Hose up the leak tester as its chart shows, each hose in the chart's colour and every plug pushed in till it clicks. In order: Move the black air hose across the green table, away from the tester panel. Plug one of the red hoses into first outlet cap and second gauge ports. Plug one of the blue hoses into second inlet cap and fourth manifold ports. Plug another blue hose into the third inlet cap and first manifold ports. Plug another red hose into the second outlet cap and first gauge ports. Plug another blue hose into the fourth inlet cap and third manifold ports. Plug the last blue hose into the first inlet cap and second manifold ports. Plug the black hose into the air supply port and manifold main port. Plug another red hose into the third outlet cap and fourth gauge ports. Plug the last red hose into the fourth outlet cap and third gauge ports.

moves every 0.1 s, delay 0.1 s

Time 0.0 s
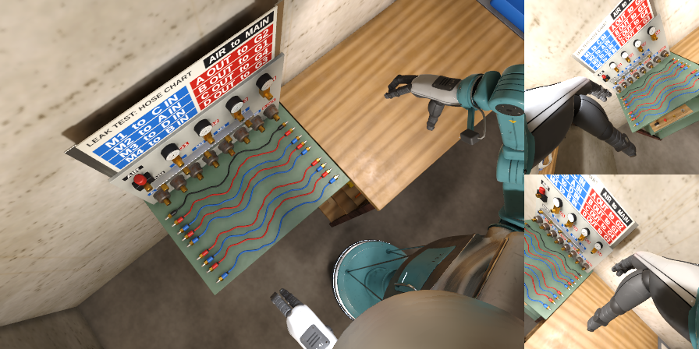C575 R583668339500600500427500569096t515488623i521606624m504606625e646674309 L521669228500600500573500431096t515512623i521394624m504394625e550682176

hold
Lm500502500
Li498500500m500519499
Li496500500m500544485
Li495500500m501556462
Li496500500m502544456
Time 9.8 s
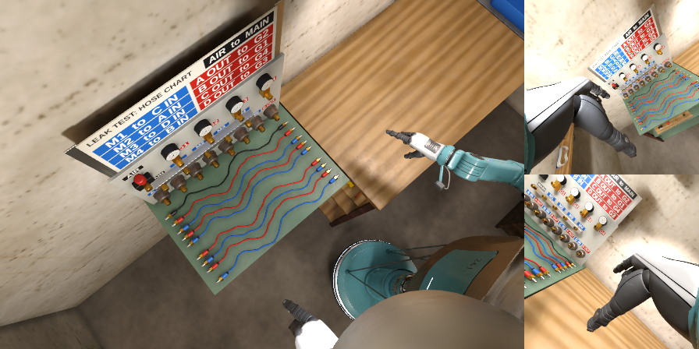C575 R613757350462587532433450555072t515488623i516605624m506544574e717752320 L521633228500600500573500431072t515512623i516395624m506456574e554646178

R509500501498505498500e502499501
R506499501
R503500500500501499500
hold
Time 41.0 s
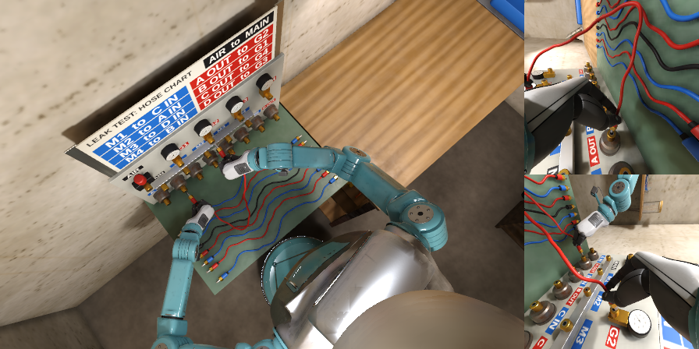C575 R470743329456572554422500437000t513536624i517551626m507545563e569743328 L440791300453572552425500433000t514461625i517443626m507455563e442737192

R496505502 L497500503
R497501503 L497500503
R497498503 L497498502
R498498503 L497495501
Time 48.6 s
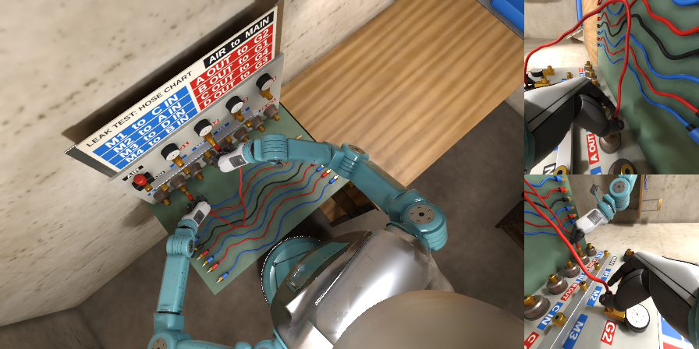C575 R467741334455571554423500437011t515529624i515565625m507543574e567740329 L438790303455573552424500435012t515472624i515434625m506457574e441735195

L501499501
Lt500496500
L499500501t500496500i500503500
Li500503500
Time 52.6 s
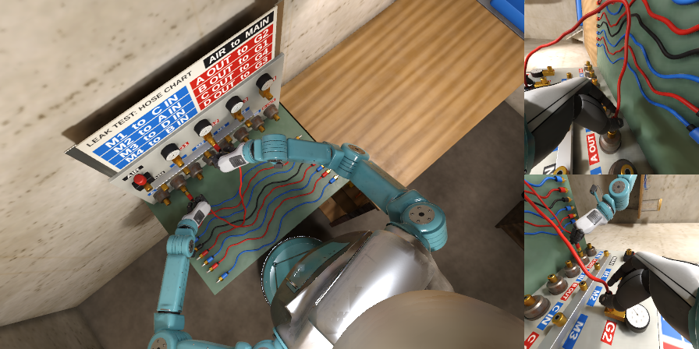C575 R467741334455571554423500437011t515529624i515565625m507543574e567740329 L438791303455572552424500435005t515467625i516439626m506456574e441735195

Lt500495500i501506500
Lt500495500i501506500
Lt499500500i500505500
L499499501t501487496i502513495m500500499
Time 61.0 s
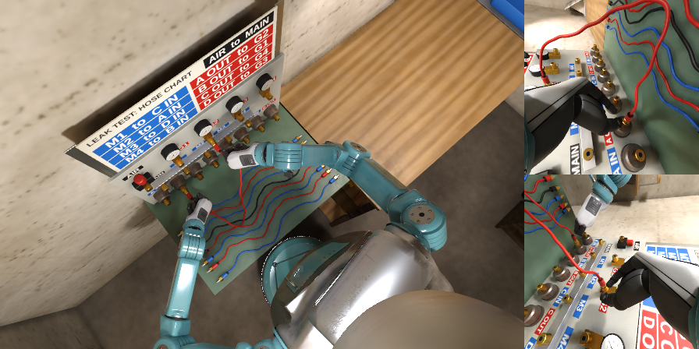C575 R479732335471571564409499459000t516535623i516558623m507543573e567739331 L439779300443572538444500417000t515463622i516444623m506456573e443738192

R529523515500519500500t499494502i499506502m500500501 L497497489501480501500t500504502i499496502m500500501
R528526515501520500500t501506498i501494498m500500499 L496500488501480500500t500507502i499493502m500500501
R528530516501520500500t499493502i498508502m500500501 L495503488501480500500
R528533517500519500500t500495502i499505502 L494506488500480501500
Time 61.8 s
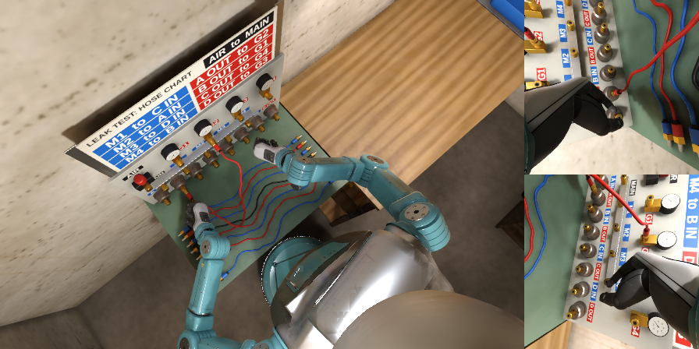C575 R504758350509571570401498515007t515531625i515562626m506543574e586753325 L435782289430571500500501400006t515469624i516438625m506456574e456753193

R525542518501519500500 L497515494500481500500
R524543518501519500500 L496516494500480500500
R522543517500519500500 L496516494500480501500
R521542517500519500500 L497516494500480501500
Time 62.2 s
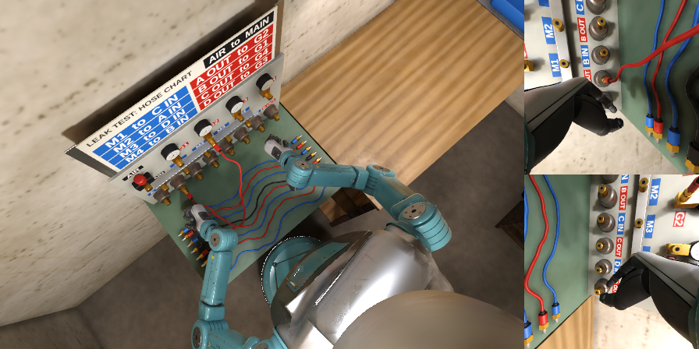C575 R516777358529571565409498542007t515531624i515563625m506543574e594759318 L433788285433571480529501404007t515469624i516438625m506456574e464759199

R519542517500519500500 L498517494501481501500
R517540516500519500500 L498518495501481501500
R513535512500517500500 L500517496500483500500
R509528509500514500500 L501516498500486500500
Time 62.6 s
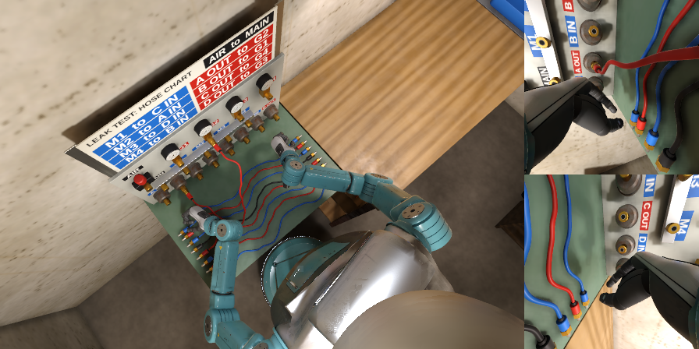C575 R524794365546571554425498566007t515531624i515563625m506543574e593762313 L433796282440571462555502417007t515469624i516438625m506456574e471763206

R505520506500510500500 L502513499500490501500
R502512504500506500500 L502509500500494501500
R501505502501503500500 L502505500
R500501500
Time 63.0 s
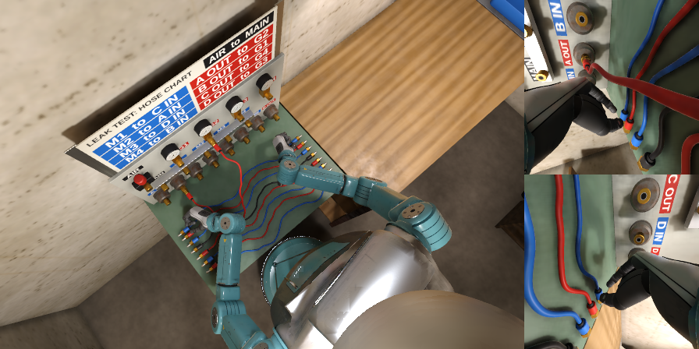C575 R526802367552571548434498575007t515531624i515563625m506543574e588763310 L433801281445570455566503425007t515469624i516438625m506456574e476764212

hold
hold
R501500499 L498503502
R501502499 L496507504500499499500
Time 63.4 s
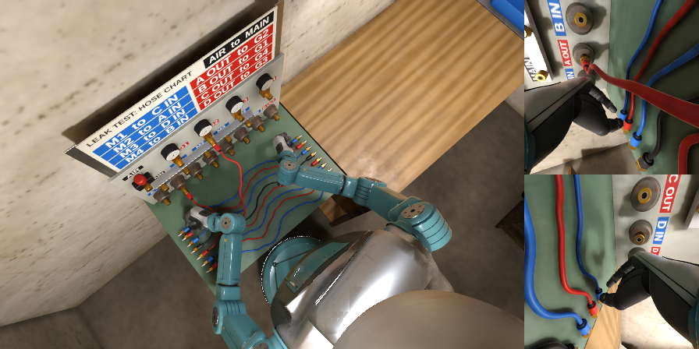C575 R526802367552570548434498575007t515531624i515563625m506543574e588763310 L434801281445570455565503424007t515469624i516438625m506456574e476764212

R501508499 L496510504
R500513500t500503500i500497500 L497513503500500500500t501498500i500501500
R500511500t500505500i501495500 L499513500t503496501i500503501
R499506500 L499509500
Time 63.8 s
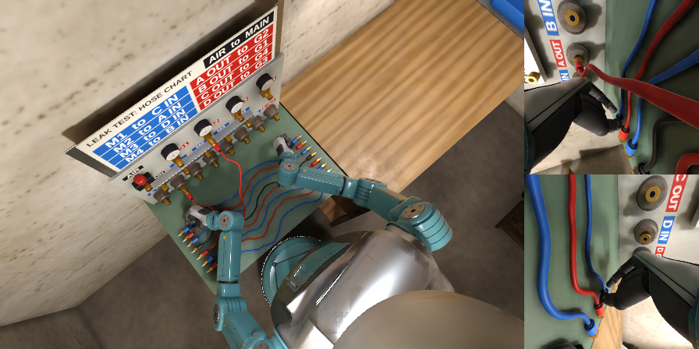C575 R527805367553570548434498576005t515532624i516562625m506543574e588764309 L432805283446570454566502425005t514468624i516439625m506456574e476764214

Rt500504500i500495500 Lt500496500i500505500
Rt500505500i500495500 Lt501494500i501507500
R500502500499500500500i500494500 Lt501494500
Rt501504499i501495498 Lt501497500i501507499
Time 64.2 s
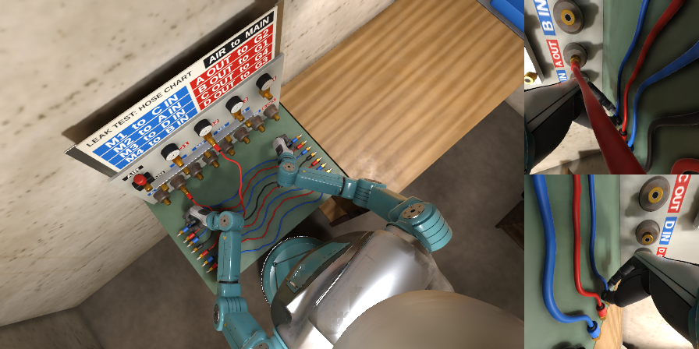C575 R527806367552570548434497575000t514536625i516558626m506543574e588764309 L432806283445570455566503425000t514464625i516442627m506456574e477764214

R501502500t502511496i502487495m500500498 Lt502492497i502510496m500500499
Rt503522491i504477490m500500497 Lt503481493i504522492m500500497
Rt503524490i505475489m500500497 Lt503474490i505528488
R501501499t503523491m500500497 Lm500500497
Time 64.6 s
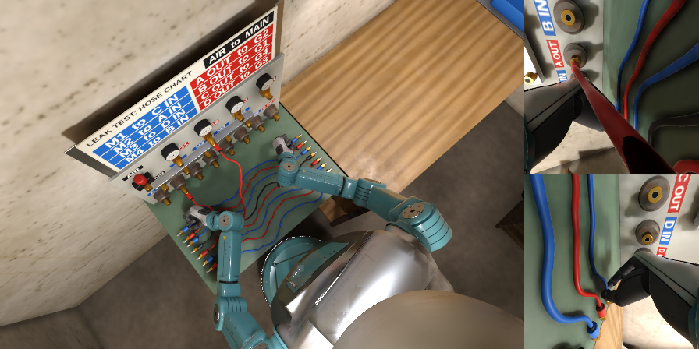C575 R527806367552570548434497575000t515538624i517556626m506544572e588764309 L432806283445570455566503425000t515462624i516444627m506456572e477764214

R501498499m500500497e502498503 L500498499m500500497e496498499
R501492500m500500497 L501493498m500500497
R500483501t502517494i503482493m500500497 L505483493t502479492i504524490m500500497
R500478500t501511497i502487496m500500497 L510477488t501485495i502517494m500500497
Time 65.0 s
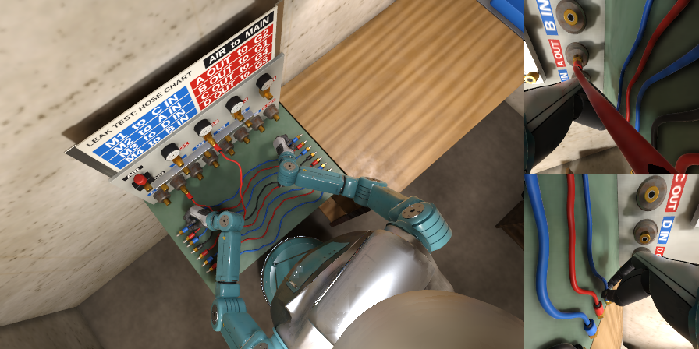C575 R527802367552571548434498575000t515538624i516556626m506544568e589763310 L433802282445571455566503425000t515462625i516444627m506456569e475764213

R500484500m500500497 L508484490t501488496i502515495m500500497
R500494500m500500497 Lt502485495i503517494m500500497
Rm500500497 Lt502483494i503520493m500500497
Lt502480493i504522492
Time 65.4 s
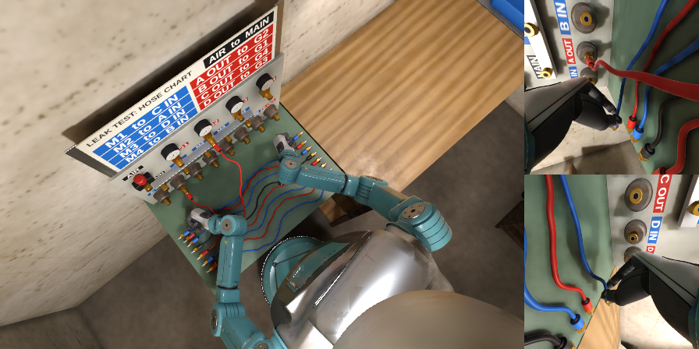C575 R527798367552571547434498575000t515537625i516556626m507544564e589763311 L435798280446571455566502425000t515462625i516444627m506456565e475764210

Lt503478491i505524490m500499498
Rm500501499 Lt503475490i505526489
Lt503473489i505526488
hold
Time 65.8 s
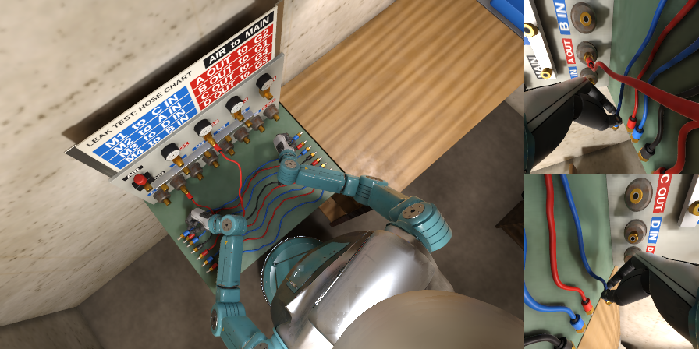C575 R527798367552571547434498575000t515537625i516556626m507545563e589763311 L435798280445570455566503425000t515463625i516445626m506455563e475764210

hold
hold
hold
hold
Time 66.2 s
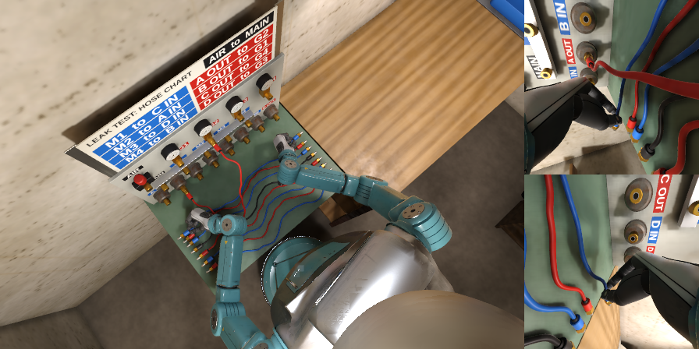C575 R527798367552571548434498575000t515537625i516556626m507545563e589763311 L435798280445570455566503425000t515462625i516445627m506455563e475764210

hold
hold
hold
hold
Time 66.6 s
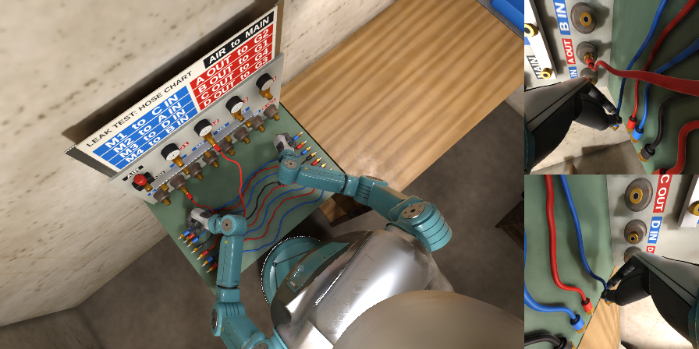C575 R527798367552571548434498575000t515537625i516556626m507545563e589763311 L435798280445570455566503425000t515462625i516445627m506455563e475764210

hold
R501499499 L500499499
R503496496 L502496496
R508493491 L506492491
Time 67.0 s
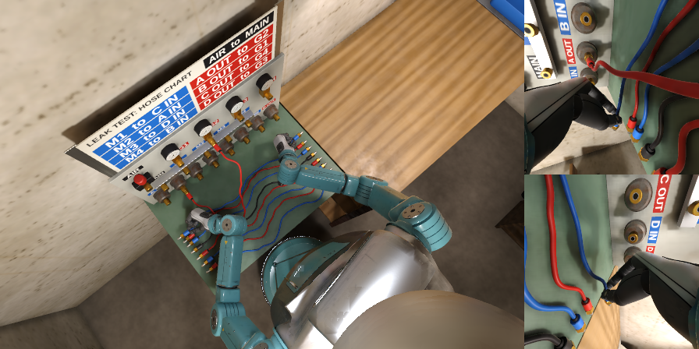C575 R527798366552571547434498575000t515537625i516556626m507545563e589763311 L435798279445570455566503425000t515462625i516445627m506455563e475764210

R515488484 L511486484
R520483477 L515480477
R525479469t502514496i503486495 L521477470
R529478463t502516495i503484494e527503491 L525478466
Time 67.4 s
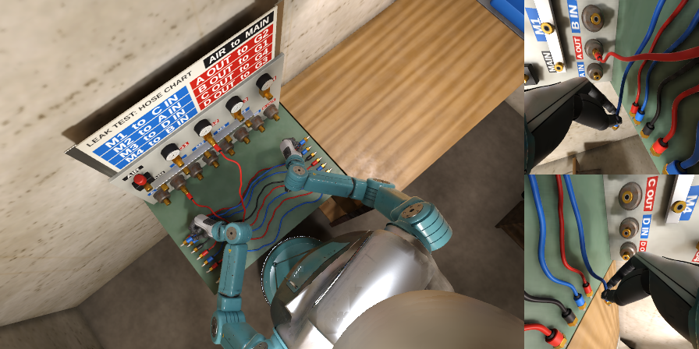C575 R535791357552571548434498575000t515537625i516556626m507545563e598765308 L442790270445571455566503425000t515462625i516445627m506455563e476765202

R530482459t502518494i503482493e526504487 L529485464e517508472
R528486458t502520492i503479491e523509473 L530492464e532512469
R525490458500500500500t502522491i503477490e519512457 L529499469499502500500e539511469
R520492461500498500500t503524490i505475489e516511451 L526502478499505500500e536507471
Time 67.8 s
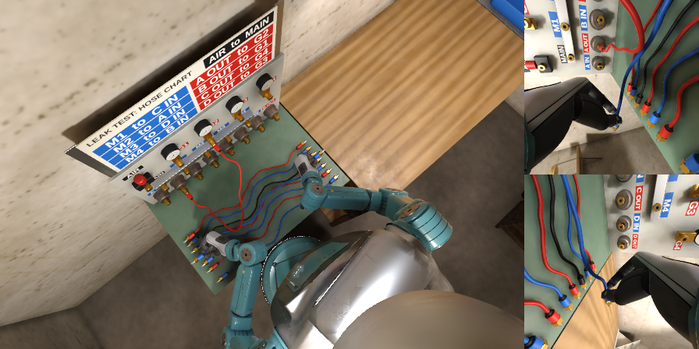C575 R546785342551571548434497575000t515538625i516556626m507545563e607767302 L453786257445571455565503424000t515462625i516445627m506455563e483768192

R511492470500494499500e512507460 L520501489499509500500e525503477
R500492482500491499500e508503475 L513498500500512500500e510499484
R489491494500487499500t504521492i504479491e503500495 L507496510500516500500
R481489502500483499500t503514495i503485494 L504495516499518500500
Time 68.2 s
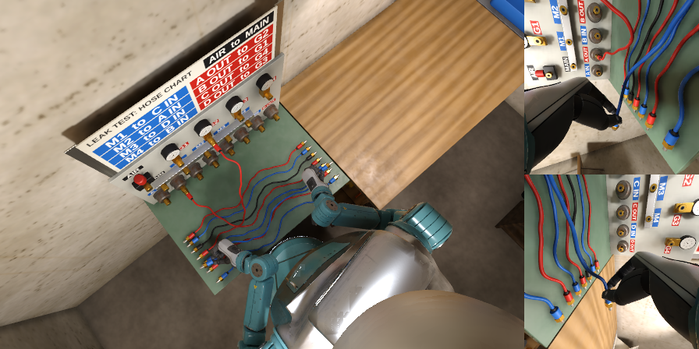C575 R550781331546571553426498568000t514538625i516554626m507545563e613770286 L461786254439571464553502415000t515462625i516445627m506455563e494770182

R476488507500481499500t502512496i502488496 L502494518499519500500
R475488509500481500500 L502494518500519500500
R475488510500481500500t502512496 L503494517500519500500
R475489510500480500500 L502493517500519500500
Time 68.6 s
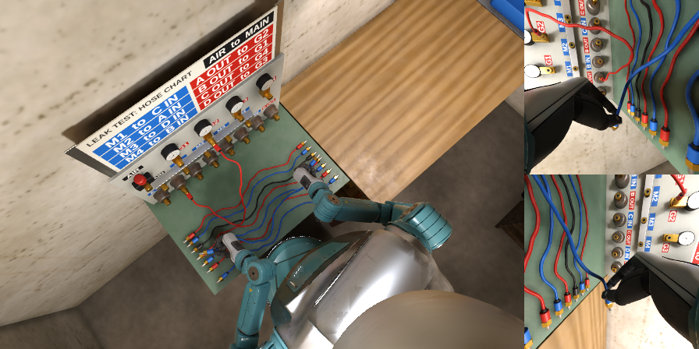C575 R539776334531571564411498545000t514538625i516555626m507545563e612769292 L461783262431570482527502404000t515462625i516445627m506455563e487768180

R475489510499480500500 L502493518500519500500
R476488510499481500500t502514496i502486495 L502493518500519500500
R476488510500481500500t503516495i503484494 L502493517500519499500
R476488510500480500500t503518494i503481493 L501493517500519499500
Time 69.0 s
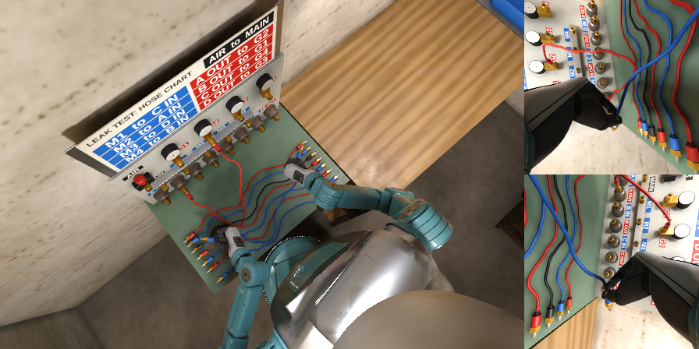C575 R528771338512571570402499518000t514538625i516555626m507545563e611766302 L462780271429570501499501400000t515462625i516445627m506455563e479765179

R476489510499480500500t503516495i503483494 L501494518500519500500
R478489510499481500500t503518493i503481492 L500494518500519500500
R480490509499481500500t503521492i504479491 L499494518500519500500
R482491509500480500500t503523491i503477490 L497495518499519500500
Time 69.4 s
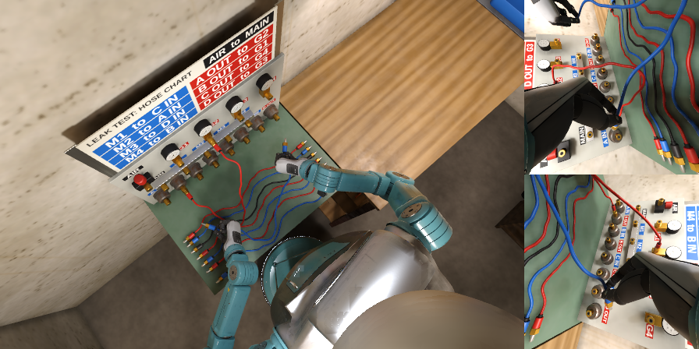C575 R516766343490571569401500485000t517539625i521554627m507545563e609759316 L462777280433570523468501405000t515462625i516445627m506455563e466758180

R485492510500480500500t500517494i498482493 L496497520499519499500
R486493510499481500500t502515495i501484494m500500501 L494497521500519499500
R487493509499481500500t503516495i503483494 L493497521500519500500
R487493509499481500500t503514496i503485495 L493499520500518500500
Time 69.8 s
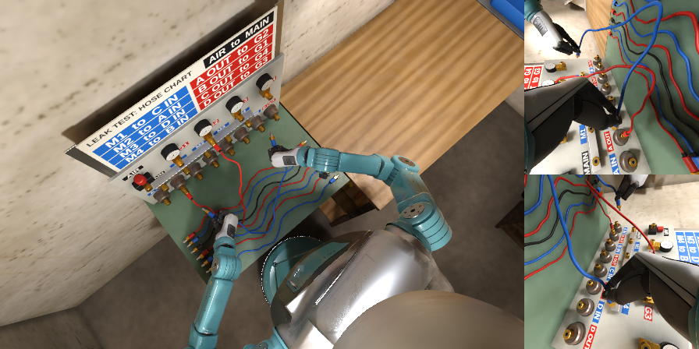C575 R508763346471571564409500458000t513538625i516555626m507545563e610751326 L460776290441570540443500418000t515462625i516445627m506455563e455750183

R487496510499482500500 L493502521500516499500
R487500511499485500500m500500499 L493505521499513499500
R489504510500489500500 L494511521500509499500
R491506509500492500500 L496516521500506500500
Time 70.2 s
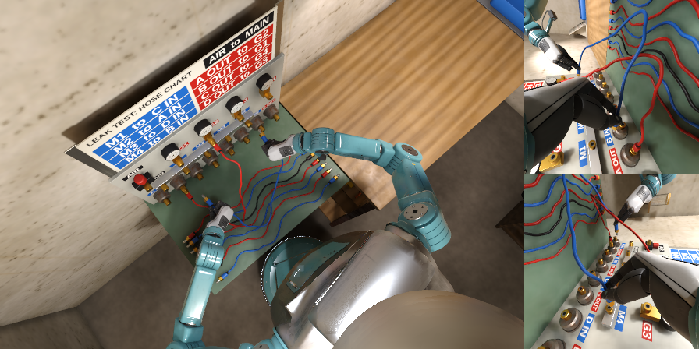C575 R503762350459572556420500440000t514538625i518554626m507545563e609746332 L458777298450571550429499429000t515462625i516445627m506455563e449745188

R494507507 L498520520500503500500
R496507504 L498521520
R498504502 L499520517
L499517515
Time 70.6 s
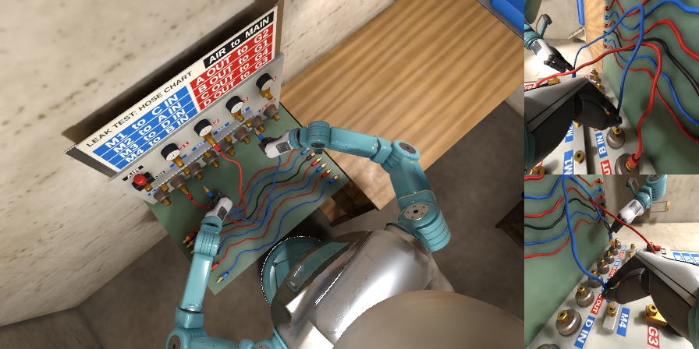C575 R500765353456572554423500436000t514538625i518554627m507545563e607744333 L456786307452571552427500432000t515462625i516445627m506455563e450747195

L499513511
L499508507
hold
L500501500
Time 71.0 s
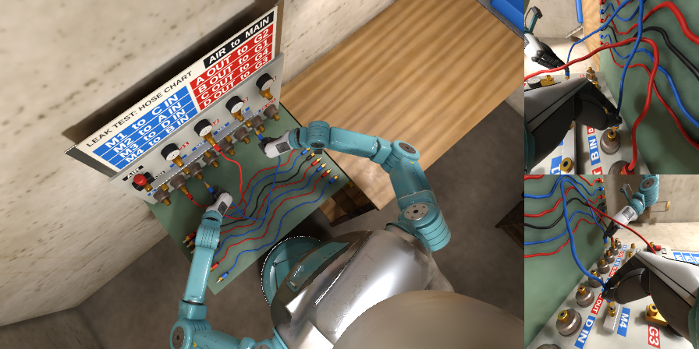C575 R500765353456572554423500436000t514538625i518554627m507545563e607745333 L456791311452571552427500432000t515462625i516445627m506455563e452748200

hold
hold
hold
hold
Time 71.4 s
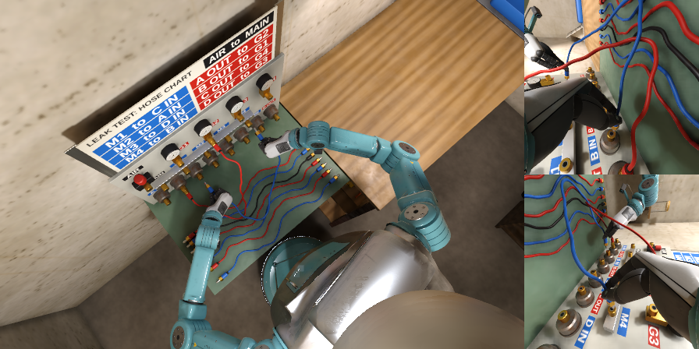C575 R500765353456572554423500436000t514538625i518554627m507545563e607745333 L456791311452571552427500432000t515462625i516445627m506455563e452748200

hold
hold
hold
hold
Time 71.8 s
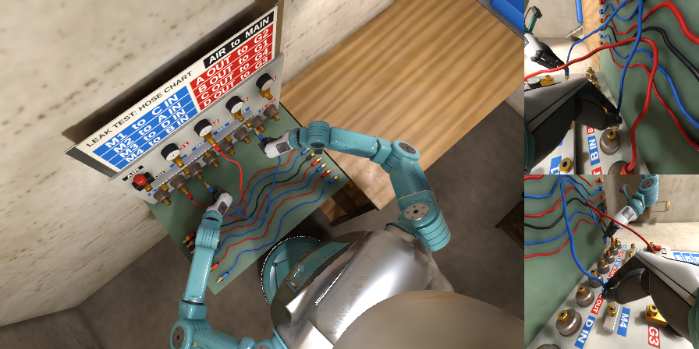C575 R500765353456572554423500436000t514538625i518554627m507545563e607745333 L456791311452571552427500432000t515462625i516445627m506455563e452748200

hold
hold
hold
hold
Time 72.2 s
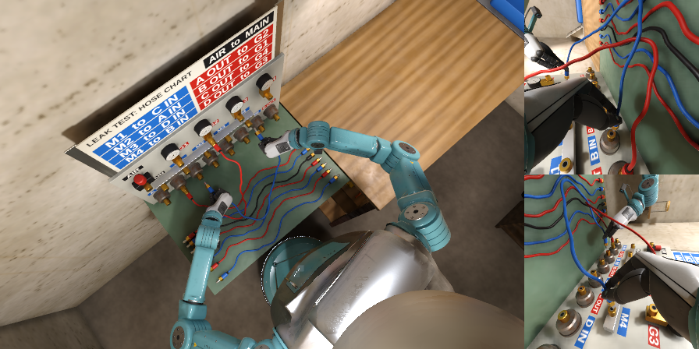C575 R500765353456572554423500436000t514538625i518554627m507545563e607745333 L456791311452571552427500432000t515462625i516445627m506455563e452748200

hold
hold
hold
hold
